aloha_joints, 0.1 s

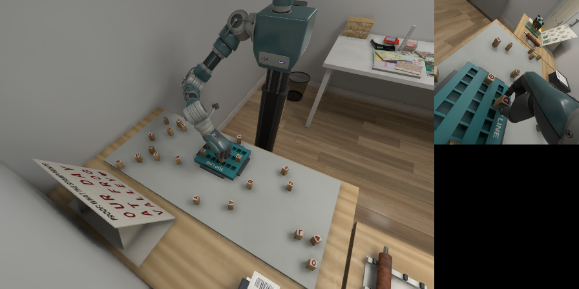R joints 38 30 -43 97 72 -78 -43, 492 -19 909, 0 0 -100, 7 100 0, 7, tips 15 31 124, 15 61 125, 7 45 63, -10 43 56, -22 42 51. Torso joints 765. Base. Camera 949 266 1572, -56 -38 -74, -52 85 -4
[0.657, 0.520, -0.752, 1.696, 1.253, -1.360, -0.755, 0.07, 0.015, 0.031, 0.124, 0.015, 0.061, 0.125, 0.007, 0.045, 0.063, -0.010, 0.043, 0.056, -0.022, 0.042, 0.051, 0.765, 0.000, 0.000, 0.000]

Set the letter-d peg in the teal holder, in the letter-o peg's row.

[0.655, 0.507, -0.760, 1.672, 1.265, -1.355, -0.801, 0.00, 0.016, 0.043, 0.121, 0.017, 0.051, 0.122, 0.007, 0.045, 0.063, -0.010, 0.044, 0.055, -0.022, 0.042, 0.051, 0.765, 0.000, 0.000, 0.000]
